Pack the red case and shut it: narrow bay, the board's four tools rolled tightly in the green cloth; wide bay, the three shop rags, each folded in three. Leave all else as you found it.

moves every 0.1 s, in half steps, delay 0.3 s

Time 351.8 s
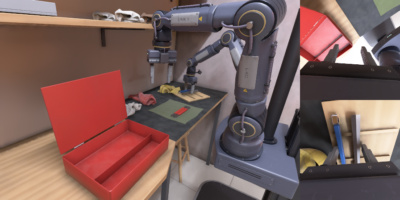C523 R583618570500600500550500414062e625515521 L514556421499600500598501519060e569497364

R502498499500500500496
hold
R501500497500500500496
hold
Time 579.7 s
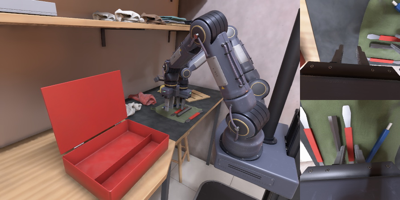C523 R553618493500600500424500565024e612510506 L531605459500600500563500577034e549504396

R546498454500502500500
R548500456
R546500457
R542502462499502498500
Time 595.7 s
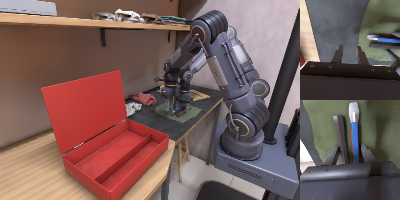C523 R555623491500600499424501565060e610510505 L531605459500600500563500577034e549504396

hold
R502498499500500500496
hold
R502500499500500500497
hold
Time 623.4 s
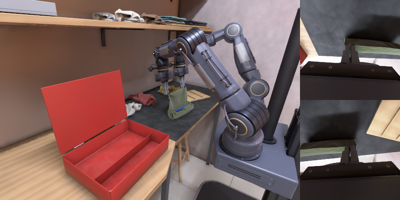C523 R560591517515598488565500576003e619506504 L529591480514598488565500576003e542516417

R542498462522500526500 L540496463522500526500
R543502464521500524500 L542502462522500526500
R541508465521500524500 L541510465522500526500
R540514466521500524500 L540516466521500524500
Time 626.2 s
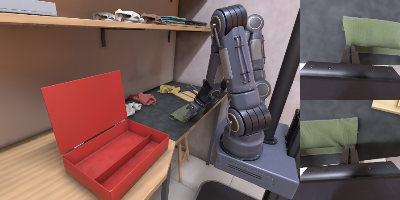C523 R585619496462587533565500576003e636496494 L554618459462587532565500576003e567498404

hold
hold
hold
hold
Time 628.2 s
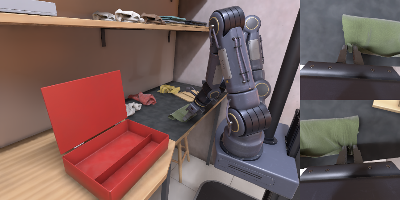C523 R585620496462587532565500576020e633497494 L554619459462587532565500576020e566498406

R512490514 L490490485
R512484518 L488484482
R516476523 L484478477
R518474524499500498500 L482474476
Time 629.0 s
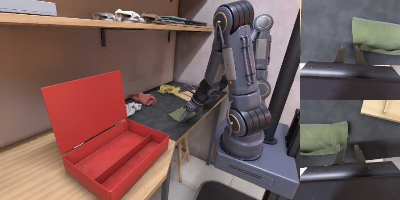C523 R590614503462587532565500576024e649496494 L549613453462587532565500576024e566496395

R492478524484500480504 L481480503482500481517
R491478523482500481500 L482480505483500478500
R493478522482498481504 L483480504484500480509
R493478522483498478500 L483478504482502481500
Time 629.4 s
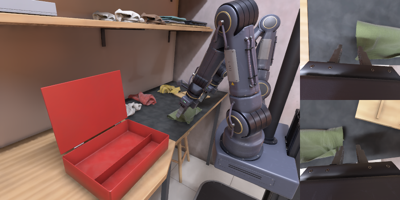C523 R589609509472593525565500576036e657496493 L544609452470592524564500577049e564496387

R492478520484500480500 L483478504482502481500
R495484513489500488500 L489486502488500486500
R501492504495500496500 L497494499497500495500
hold
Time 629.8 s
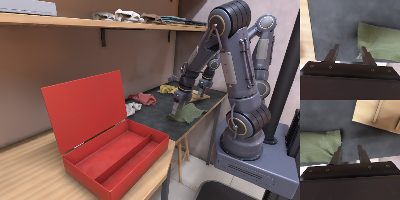C523 R587605514486598512565500576040e655496494 L540605454485598512565500576060e559498386

hold
R506496513499500498500 L505500511501484497503
R512490528497500495500 L511502524501468494500
R515488536497500495500 L517502532500460493500
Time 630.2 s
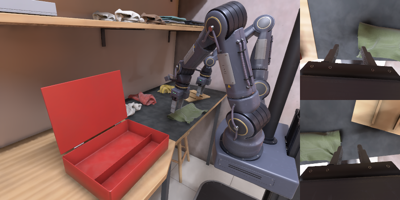C523 R587603515489599509565500576040e652496495 L539603454489599509565500576060e557499386

R515488536497500495500 L517500529500462493505
R516488535497500495500 L516500530500462493500
R516488535497500495500 L516502530500460493500
R515488533497500495500 L515502529498462494500
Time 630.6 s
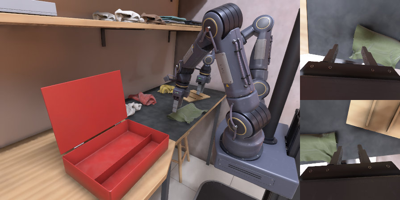C523 R589602521492599507565500576040e653497495 L541604459491599507547498588065e557499391

R515486533497500495500 L515500529498462494503
R515486533497500495500 L516500530498460494500
R515488533497500495500 L515502529499462496500
R515488536497500495500 L517502529499462496500
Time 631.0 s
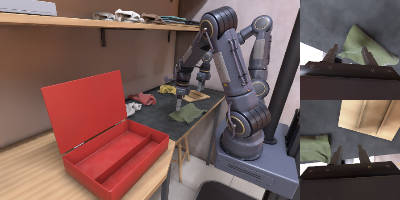C523 R592599528496600504565500576040e652497496 L544604465495600504520497598068e557500399

R514488532497500495500 L515500529499462496500
R508492519498500497500 L516502528499462496500
R503496505 L518504527498462497503
L520508525498462497500
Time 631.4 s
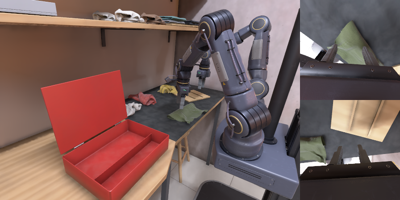C523 R595597536499600501565500576040e651497498 L548605472498600502491498600068e558501406

L521510524499462498504
L523512523500460500500
L524512525502460499500
L524512525502460499500
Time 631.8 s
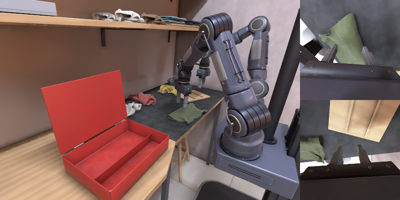C523 R596596538500600500565500576040e650498498 L551606478500600500464500593068e560503413

L524512525501460502500
L523512523501462502500e516508528
L523512520500464500503
L513508513502478499500
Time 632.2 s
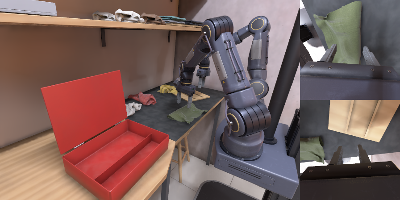C523 R596596538500600500565500576040e650498498 L556609484500600500439500579072e564504420

hold
hold
L501498497500500500500
hold
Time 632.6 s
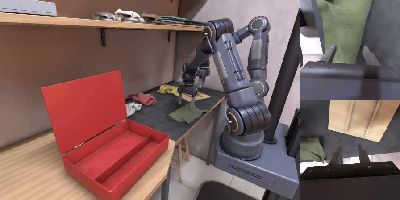C523 R596596538500600500565500576040e650497498 L560611488500600500424500565075e568506425

L501500497
hold
hold
L501498497
hold
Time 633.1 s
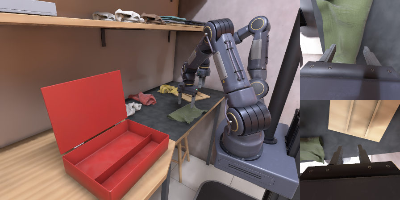C523 R596596538500600500565500576040e650497498 L559611488500600500424500565075e568506425

hold
L501504497500502500500
L499512498500502500503
L499516498500504500500
L497514499
L499514498
L499514498
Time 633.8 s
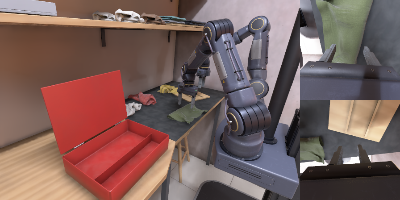C523 R596596538500600500565500576040e650497498 L559612487500600500424500565075e567506425

L501516497
L501514497
L501514497
L500514500
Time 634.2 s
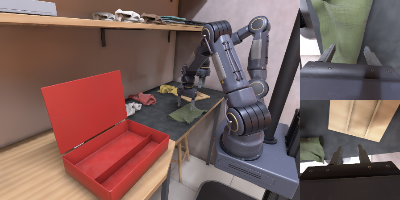C523 R596596538500600500565500576040e650497498 L559616488500600500425500566078e567508427

L502514499
L501514497
L501514497
L501514497
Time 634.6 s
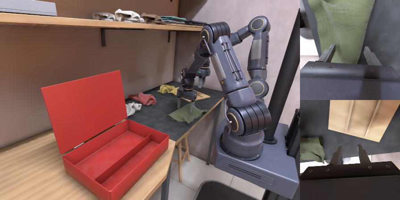C523 R596596538500600500565500576040e650497498 L559619488500600500425500566078e567509429

hold
L501502497
hold
hold
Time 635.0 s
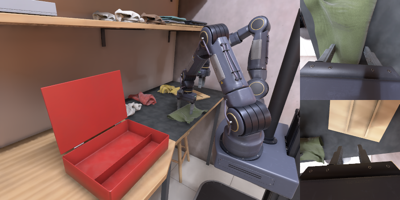C523 R596596538500600500565500576040e650497498 L559622488500600500425500566078e566510431

L501498497500502500497
hold
hold
L500498500500500500497
hold
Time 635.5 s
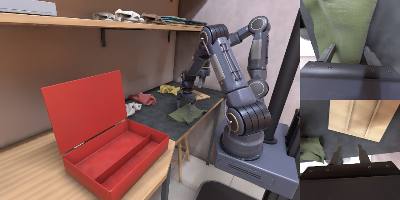C523 R596596538500600500565500576040e650497498 L559623488500600500426500567076e566510431

L501500497500500500497
hold
L501498497501500502497
hold
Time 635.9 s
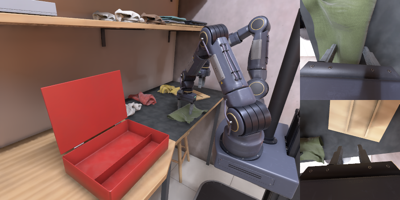C523 R596596538500600500565500576040e650497498 L559623488500600500426500567068e566510431

hold
hold
L499500498500500500497
hold
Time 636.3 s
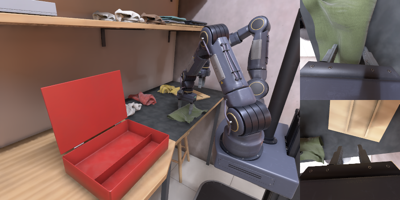C523 R596596538500600500565500576040e650497498 L559623488499600500426499567066e567510431

L501498497500500500497
hold
hold
hold
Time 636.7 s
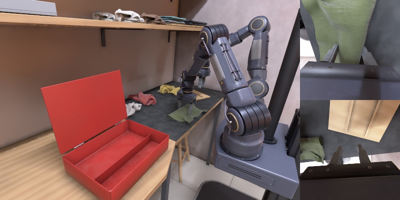C523 R596596538500600500565500576040e650497498 L559623488499600500426499567060e567510431

L501500497502500499497
hold
hold
L500498500
hold
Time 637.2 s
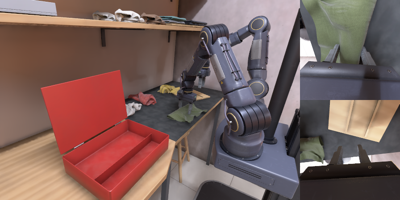C523 R596596538500600500565500576040e650497498 L559623488499600500426499567057e566510431

hold
hold
hold
hold
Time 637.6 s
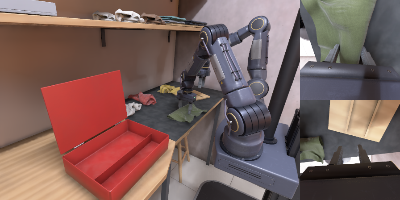C523 R596596538500600500565500576040e650497498 L559623488500600501426499567057e566510431

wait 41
L501498497500500500497
hold
hold
L501500497500500500497
hold
hold
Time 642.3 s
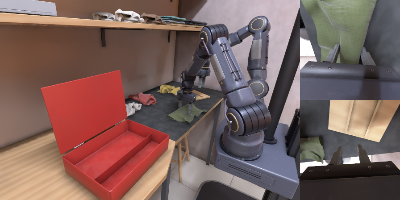C523 R596596538500600500565500576040e650497498 L559623488500600501426499567054e566510431

L501498497500500500497
hold
L501498497500500500497
hold
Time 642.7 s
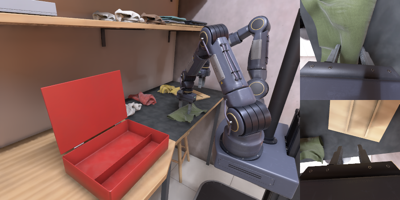C523 R596596538500600500565500576040e650497498 L559623488500600500426500567051e566510431

hold
hold
L500500500500500500497
hold
L501498497500500500497
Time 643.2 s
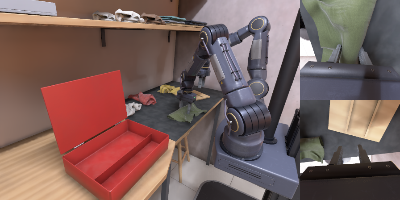C523 R596596538500600500565500576040e650497498 L559623488500600500426500567045e566510431

L501498497
hold
hold
hold
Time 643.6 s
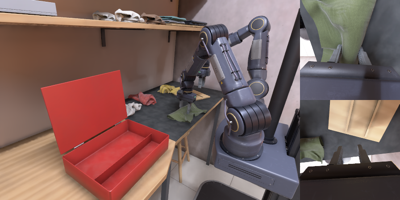C523 R596596538500600500565500576040e650497498 L559623488500600500426500567042e566510431

hold
hold
hold
hold
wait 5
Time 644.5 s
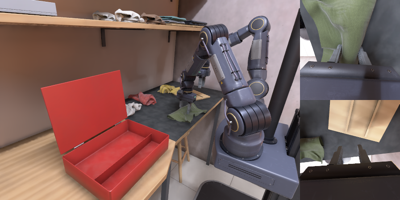C523 R596596538500600500565500576040e650497498 L559623488500600500426500567042e566510431

L501496497500500500497
L501494497
L501492497
L503490498
L502490496501500502497
L502490496501500502497
L502488496500500500497
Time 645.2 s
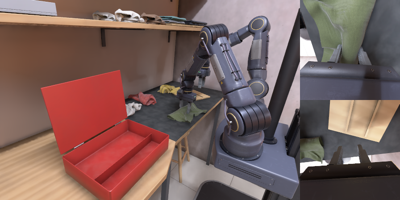C523 R596596538500600500565500576040e650497498 L559622488500600500426500567041e566510431

L502486496500500500497
L504486495502500499497
L503486493500500500497
L504486495
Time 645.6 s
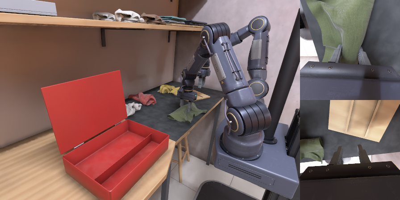C523 R596596538500600500565500576040e650497498 L559620488499600500426499567039e567509429

L502486496500500500497
L502490496
L501496497500500500497
hold
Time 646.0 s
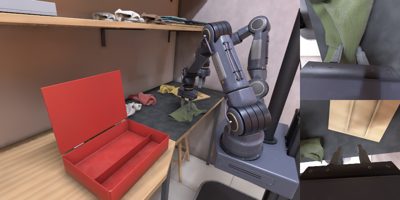C523 R596596538500600500565500576040e650497498 L560617487499600500426500567034e568508428

L501498497500500500497
L501498497
L501498497500500500497
hold
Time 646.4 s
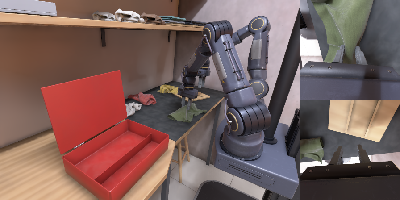C523 R596596538500600500565500576040e650497498 L560616487499600500426500567028e568507427

L501500497500500500497
hold
hold
hold
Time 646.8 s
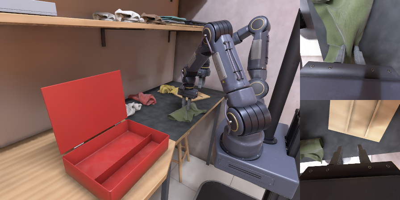C523 R596596538500600500565500576040e650497498 L560616487500600500426500567022e568507427

hold
L501498497
hold
hold
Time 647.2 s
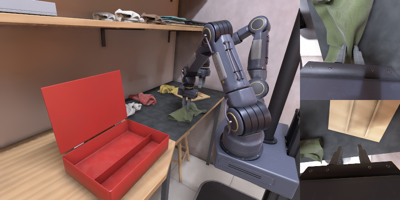C523 R596596538500600500565500576040e650497498 L560616487500600500426500567019e568507427

hold
hold
hold
hold
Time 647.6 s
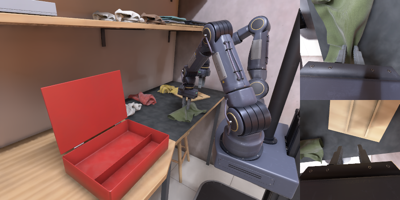C523 R596596538500600500565500576040e650497498 L560616487500600500426500567019e568507427

hold
hold
hold
hold
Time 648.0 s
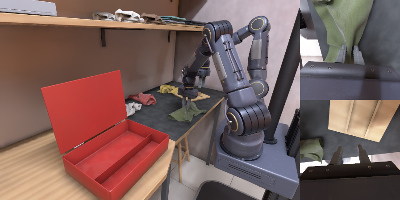C523 R596596538500600500565500576040e650497498 L560616487500600500426500567019e568507427

hold
hold
hold
hold
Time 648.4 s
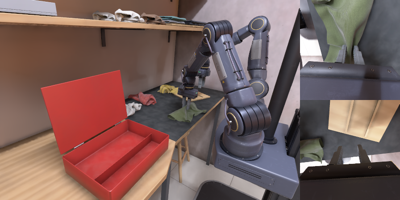C523 R596596538500600500565500576040e650497498 L560616487500600500426500567019e568507427

hold
hold
L501500497500500500514
hold
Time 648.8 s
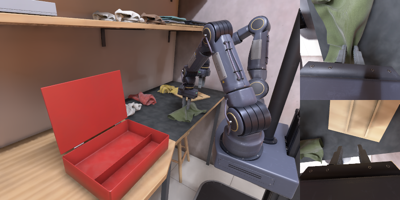C523 R596596538500600500565500576040e650497498 L560616487500600500426500567019e568507427

hold
hold
hold
hold
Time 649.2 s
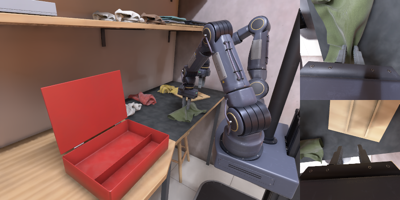C523 R596596538500600500565500576040e650497498 L560616487500600500426500567022e568507427

L502498499500500500513
hold
hold
hold
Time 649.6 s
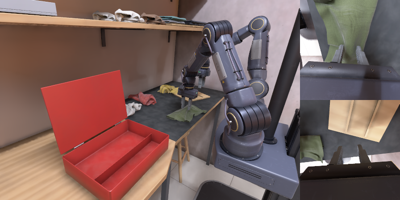C523 R596596538500600500565500576040e650497498 L560616487500600500426500567033e568507427

L499496498
L499488498
L501480497
L501476497
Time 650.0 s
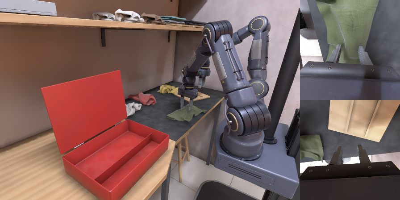C523 R596596538500600500565500576040e650497498 L560616487500600500426500567046e568507427

L501474497
L501474497
L502476499
hold
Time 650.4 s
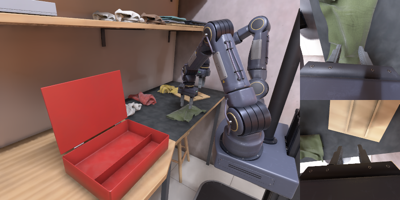C523 R596596538500600500565500576040e650497498 L560613487500600500426500567046e568506425

hold
hold
hold
R499498496500502500505 L497498495500500500507
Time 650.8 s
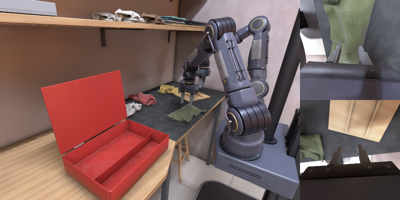C523 R596596538500600500565500576040e650497498 L560608487500600500426500567046e569505423

R496502491500516500500 L483500482
R492506484500530500509 L467502469502498499514
R491508480500538500500 L457504461
R490506478500540500514 L457502461500498500508
R489506481500540500500 L460502462
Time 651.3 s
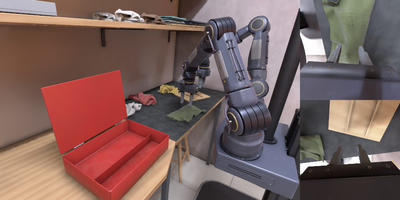C523 R595596537500600500566500575040e650497498 L560609487500600500426500567046e568505423

R489508481501540502504 L457504461500498500507
R491508480501538502500 L458502463
R490506478500538500505 L460502462500498500507
R491508480500540500500 L457502461
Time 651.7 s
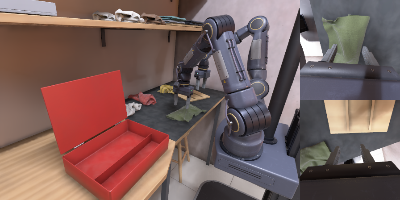C523 R593598534500600500584500555054e649497498 L551609479500600500425500566068e564503417

R489508481500540500504 L459504465
R489508481500538500500 L477502477
R488508479500538500504
R487508477500538500500 L501498497
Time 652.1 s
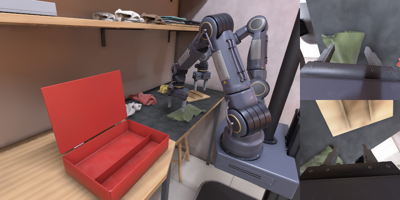C523 R591600529500600500597500525063e647497498 L541610471500600500424500565082e560503412

R485510474500538500503
R481514472500538500500
R474516469500540500503 L502500499500498500500
R473516467500540500500
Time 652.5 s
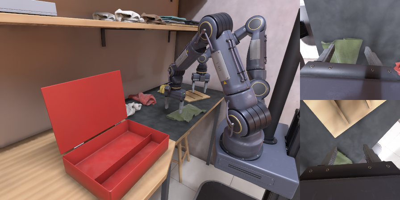C523 R588602526500600500600500497071e645497498 L538611468500600500424500565082e559502411

R473516467501538502500
R474516469501538502500
R473516467500540500505
R473516467500540500500
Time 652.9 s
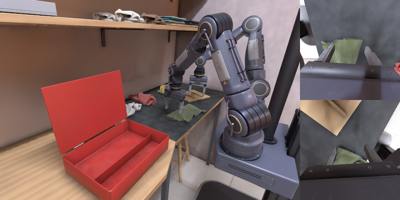C523 R583606520501600500595499469077e639497497 L538611468500600500424500564082e559502411

R474514469500536500500
R485508478500522500500
hold
hold
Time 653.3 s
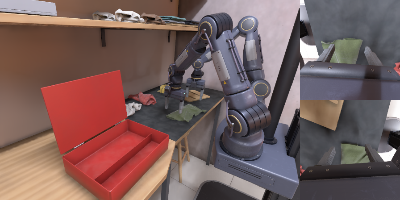C523 R577610513500600500582500443082e632498495 L538611468500600500424500564082e559502411

hold
R499508498501502502500 L498506501500502500500
R498516497501506502500 L494514502500504500500
R496520498500506500500 L492520503500506500500
